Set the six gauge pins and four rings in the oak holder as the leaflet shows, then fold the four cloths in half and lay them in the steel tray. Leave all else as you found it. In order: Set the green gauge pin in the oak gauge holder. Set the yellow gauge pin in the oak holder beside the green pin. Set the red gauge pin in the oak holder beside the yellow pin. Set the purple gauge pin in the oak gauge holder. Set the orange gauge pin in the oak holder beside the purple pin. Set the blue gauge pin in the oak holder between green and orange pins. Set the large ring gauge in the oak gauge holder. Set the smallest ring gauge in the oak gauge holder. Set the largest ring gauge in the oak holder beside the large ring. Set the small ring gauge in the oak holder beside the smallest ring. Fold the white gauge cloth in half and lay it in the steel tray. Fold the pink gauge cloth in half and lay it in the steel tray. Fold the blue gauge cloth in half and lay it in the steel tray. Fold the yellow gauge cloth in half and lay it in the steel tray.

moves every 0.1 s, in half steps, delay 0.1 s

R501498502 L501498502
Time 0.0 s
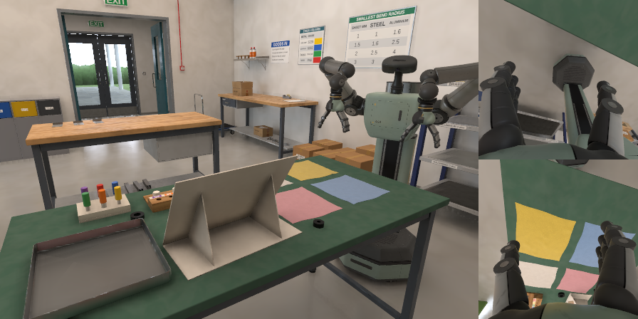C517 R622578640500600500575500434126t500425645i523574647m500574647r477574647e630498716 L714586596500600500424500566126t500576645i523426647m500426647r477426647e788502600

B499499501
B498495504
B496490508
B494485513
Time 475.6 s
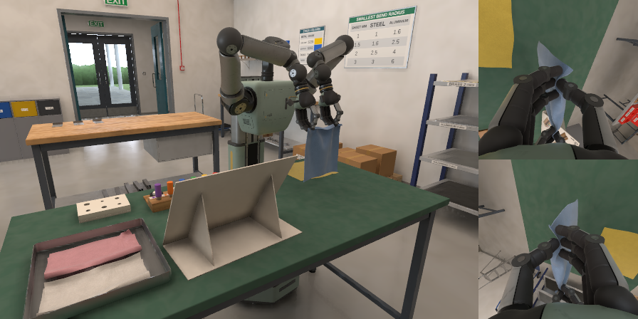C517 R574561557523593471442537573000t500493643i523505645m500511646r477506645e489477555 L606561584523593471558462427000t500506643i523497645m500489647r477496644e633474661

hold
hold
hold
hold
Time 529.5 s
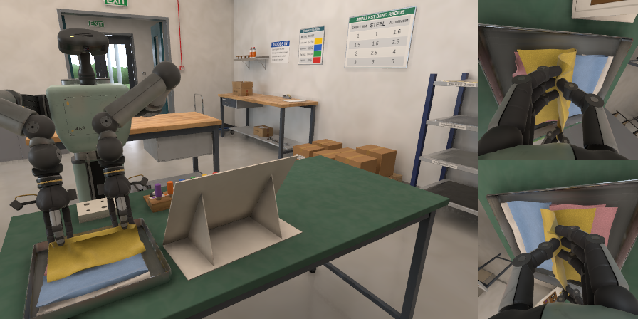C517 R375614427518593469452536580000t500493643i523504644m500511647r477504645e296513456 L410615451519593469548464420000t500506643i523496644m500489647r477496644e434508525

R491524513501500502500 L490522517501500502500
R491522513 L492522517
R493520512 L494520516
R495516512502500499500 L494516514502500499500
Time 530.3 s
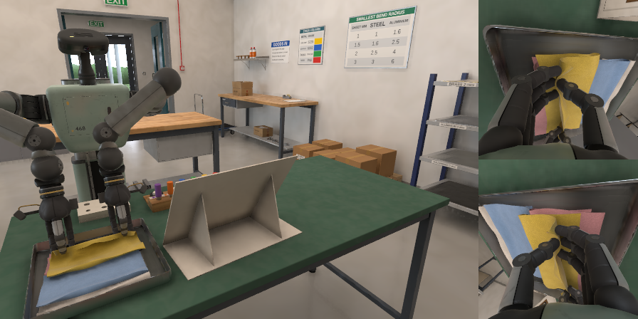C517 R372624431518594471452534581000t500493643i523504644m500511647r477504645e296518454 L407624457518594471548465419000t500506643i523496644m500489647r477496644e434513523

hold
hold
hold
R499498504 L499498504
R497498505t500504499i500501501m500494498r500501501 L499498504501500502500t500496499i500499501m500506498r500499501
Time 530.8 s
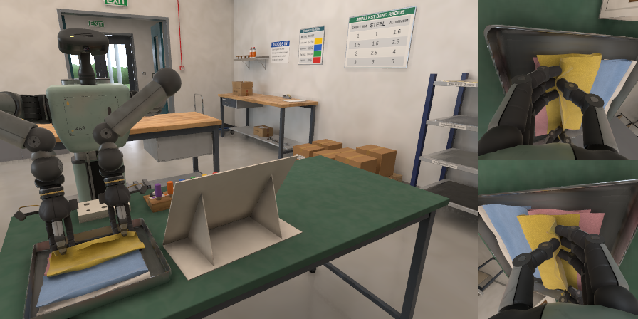C517 R372624431518594471452534581000t500493643i523504644m500511647r477504645e295520453 L407624457518594471548465419000t500506643i523496644m500489647r477496644e434513523

R497498505t500496501i500506502m500499499r500506502 L499498504t500504501i500494502m500501499r500494502
R500498506501500502500t500495501 L498498507t500505501
R500496506t500491501i500508501m500503499r500508501 L498496507t500509501i500492501m500497499r500492501
R497494505t500496501i500502501m500501500r500503501 L499494504t500505501i500497501m500499500r500498501
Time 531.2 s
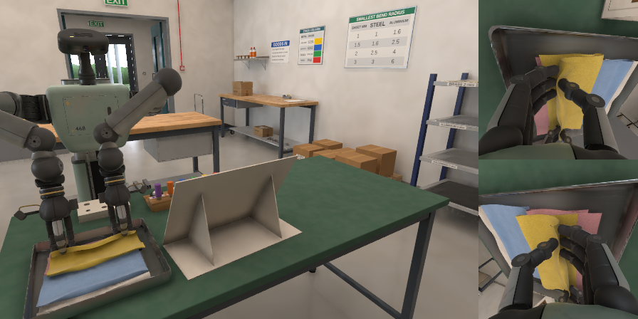C517 R372624432517594471452534581002t500490644i523509646m500510647r477509646e295520453 L407624458517594471548466419002t500510644i523491646m500490647r477491646e435513523

R497494505t500495500i500504500m500504500r500504500 L497494505502500501500t500505500i500496500m500496500r500496500
R497494505502500499500t500498500i500502500m500502500 L497494505t500502500i500498500m500498500r500498500
R498494507502500501500t500495500i500505500m500505500r500505500 L497494505t500505500i500495500m500495500r500495500
R498494507t500498500i500502500m500501500r500502500 L498494507t500502500i500498500m500498500r500498500
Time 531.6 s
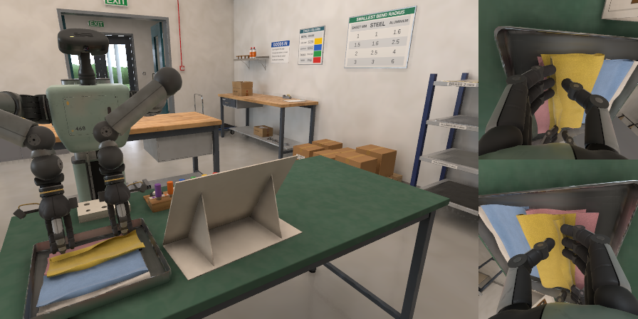C517 R371623433517594472452533581011t500485645i523513646m500514647r477513646e294519453 L406623458517595472549467419011t500515645i523487646m500487647r477487646e435513524

R498492509t500496500i500504500m500504500r500504500 L496492509t500505500i500496500m500496500r500495500
R495490512t500498500i500502500m500501500r500502500 L494492510502500501500t500502500i500498500m500499500r500498500
R493488512502500501500t500495500i500505500m500505500r500505500 L493490512t500505500i500495500m500495500r500495500
R493488512t500498500i500502500m500502500r500502500 L494490514t500502500i500498500m500498500r500498500
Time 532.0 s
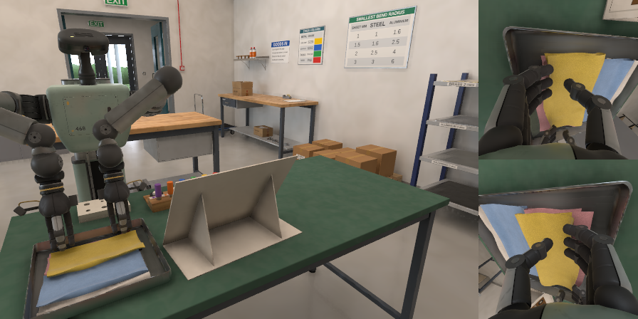C517 R370622434516595472452532581017t500482645i523517646m500517647r477517647e294518454 L405622460516595473549468419018t500519645i523483647m500483647r477483646e435512524

R492488517t500495500i500504500m500504500r500504500 L492490517t500505500i500495500m500495500r500495500e497488503
R491488519t500498500i500501500m500502500r500501500 L493488519t500502500i500498500m500498500r500498500
R490486517t500495500i500505500m500505500r500505500 L491486519t500505500i500495500m500495500r500496500
R492486517t500498500i500502500m500502500r500502500 L490484517t500502500i500498500m500498500r500499500
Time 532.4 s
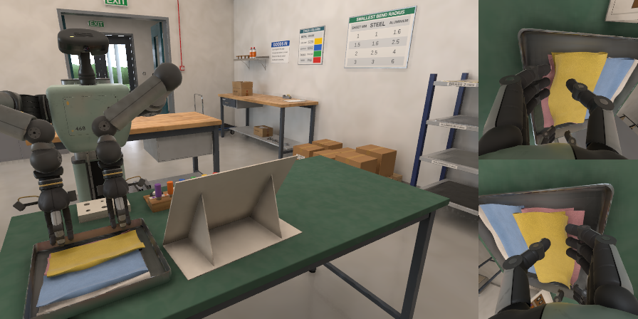C517 R368619437516595473451531582025t500478645i523520646m500520647r477520647e292517454 L403620463516595473549468419026t500522645i523479647m500479647r477479646e435509525

R492484515t500496500i500505500m500504500r500505500 L492484517t500505500i500496500m500496500r500496500
R492482515t500498500i500501500m500501500r500501500 L494482514t500502500i500499500m500499500r500498500
R492478515t500495500i500504500m500504500r500504500 L492478515t500505500i500496500m500496500r500495500
R492476517t500498500i500501500m500501500r500501500 L492476515t500501500i500498500m500498500r500498500
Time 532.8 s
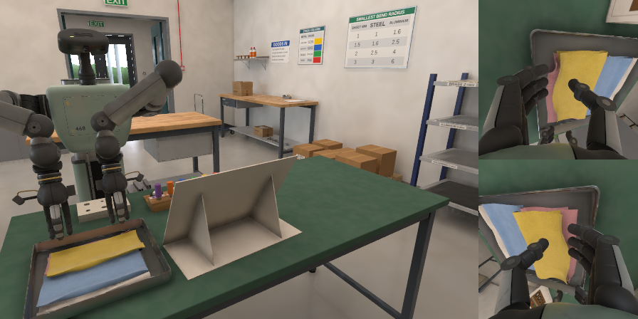C517 R367616440516595473451531582031t500475645i523524646m500524647r477524647e290515455 L402616466516595473549469418033t500526645i523476647m500476647r477476647e435506526

R494476516t500496500i500504500m500505500r500504500 L492476517t500504500i500496500m500496500r500496500
R494476516t500499500i500502500m500502500r500502500 L494476514t500501500i500498500m500498500r500499500
R492474515t500496500i500505500m500505500r500505500 L494474514t500505500i500496500m500496500r500496500
R490472515t500499500i500501500m500501500r500501500 L494472514t500502500i500499500m500499500r500499500
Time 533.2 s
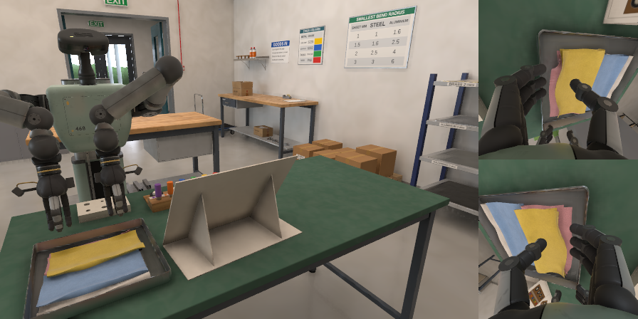C517 R365610444516595473451531582039t500471645i523528647m500528647r477528647e287511456 L400610469516595473549468418040t500529645i523472647m500472647r477472647e435502529

R490468515t500496500i500504500m500504500r500504500 L494470514t500505500i500496500m500496500r500496500
R490466517t500498500i500501500m500501500r500501500 L492466517t500501500i500499500m500499500r500498500
R488464518t500495500i500504500m500504500r500504500e491476511 L494464516501500502500t500504500i500496500m500496500r500495500
R487464520t500498500i500501500m500501500r500501500 L494464516t500501500i500499500m500499500r500498500
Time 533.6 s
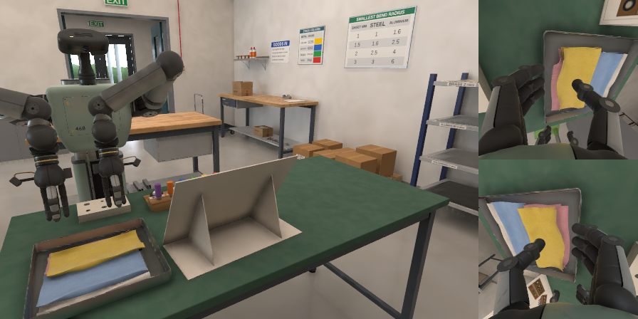C517 R363604446516595473451531582044t500469645i523530647m500530647r477530647e284508457 L398604472516595473549469418045t500532645i523470647m500470647r477469647e435499531

R488462518t500496500i500504500m500504500r500504500 L494462516t500505500i500495500m500495500r500496500e496474516
R486460518t500499500i500501500m500501500r500501500 L495460518t500502500i500498500m500498500r500499500
R486460518t500496500i500504500m500504500r500504500 L496460516t500505500i500496500m500496500r500496500
R486460518t500498500i500501500m500501500r500501500 L496462516t500501500i500499500m500499500r500499500
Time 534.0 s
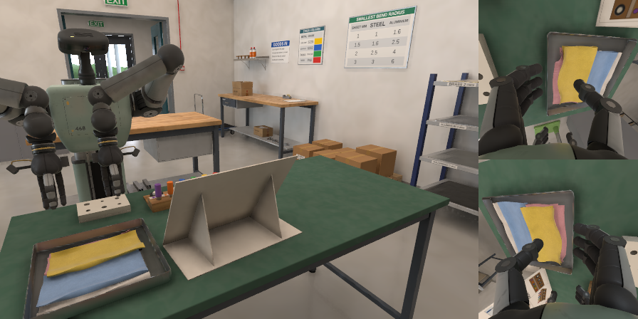C517 R360596450516595473452531582049t500466645i523533647m500533647r477533647e281503460 L397596475516595473549469418051t500535645i523466647m500466647r477466647e436493535

R488462516t500495500i500505500m500504500r500505500 L496464516t500504500i500496500m500496500r500496500
R490464515t500499500i500501500m500501500r500501500 L496464516t500502500i500498500m500498500r500499500
R490466515t500496500i500504500m500504500r500504500 L496464514t500505500i500495500m500495500r500495500
R488468516t500498500i500501500m500502500r500501500 L498468515t500502500i500499500m500499500r500499500
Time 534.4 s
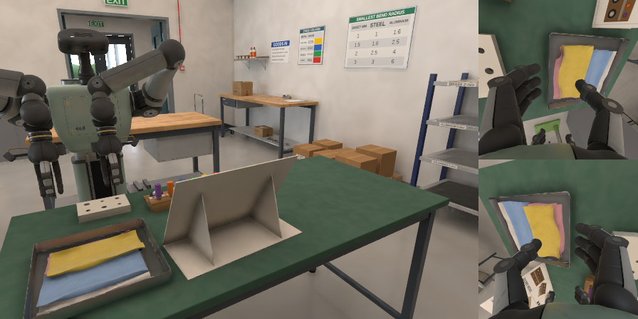C517 R357588453516595473452531582055t500463645i523536647m500535647r477536647e277499462 L396588478516595473549469418057t500538645i523463647m500463647r477464647e436489540

R491470513t500495500i500505500m500505500r500505500e492478515 L497470513t500504500i500496500m500496500r500496500
R491474513t500499500i500501500m500501500r500501500e492476517 L499474511t500502500i500499500m500499500r500498500
R493478512t500496500i500504500m500504500r500504500e496482514 L498478509t500505500i500495500m500495500r500495500
R494482510t500498500i500501500m500501500r500501500 L498482509t500501500i500499500m500499500r500499500
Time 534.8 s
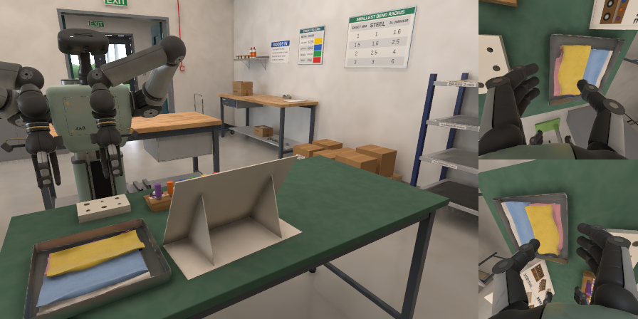C517 R355582456516595473452531582061t500460645i523539647m500539647r477539647e274495465 L396582480516595473549469418063t500541645i523461647m500461647r477460647e436485543

R497486505t500495500i500505500m500505500r500505500 L500486506t500504500i500496500m500496500r500496500
R499492502t500493500i500507500m500507500r500507500 L499492504t500507500i500493500m500493500r500493500
R499496504t500490500i500510500m500510500r500510500 Lt500510500i500490500m500490500r500490500
Rt500489500i500510500m500510500r500510500 Lt500510500i500490500m500490500r500491500
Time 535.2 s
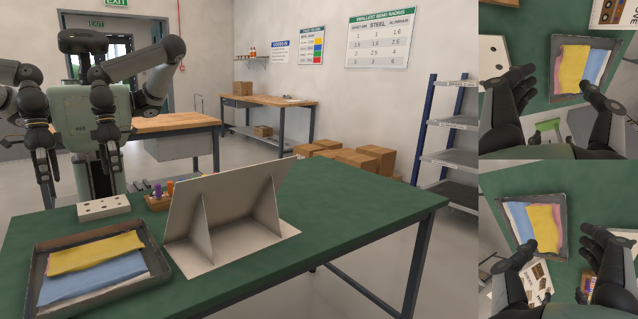C517 R354580456516595473452531582072t500455645i523544647m500544647r477544647e273493467 L395580481516595473549469418074t500546645i523455647m500455647r477455647e436484545

Rt500492500 Li500494500m500494500r500494500
R501498502 L501498504
hold
hold
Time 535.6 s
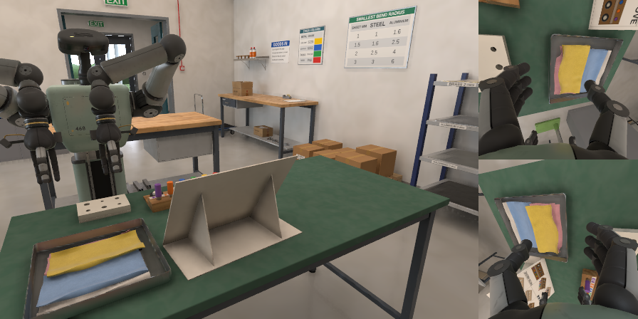C517 R354579456516595473452531582088t500446645i523552647m500552647r477552647e272493467 L395580481516595473549469418089t500554645i523448647m500448647r477448647e436484545

hold
hold
hold
hold
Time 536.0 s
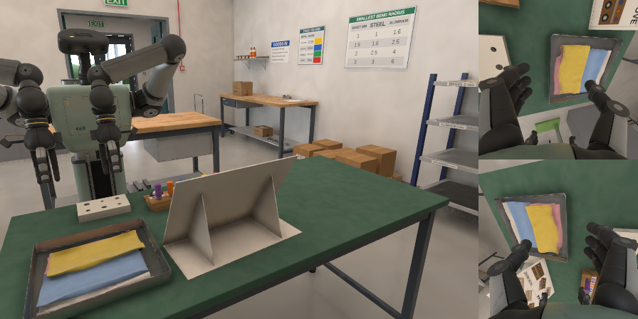C517 R354580456516595473452531582089t500446645i523552647m500553647r477552647e272493467 L395580481516595473549469418089t500554645i523448647m500448647r477447647e436484545

hold
hold
hold
hold
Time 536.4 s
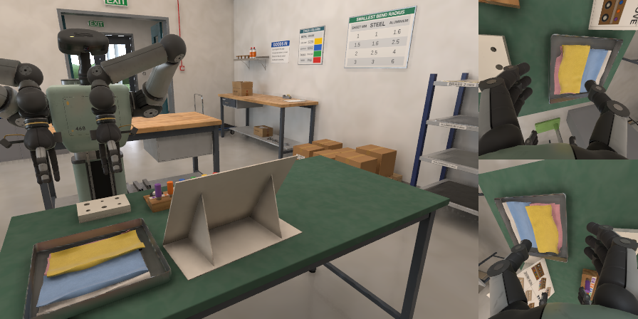C517 R354580456516595473452531582089t500446645i523552647m500553647r477552647e272493467 L395580481516595473549469418089t500554645i523448647m500448647r477447647e436484545

done
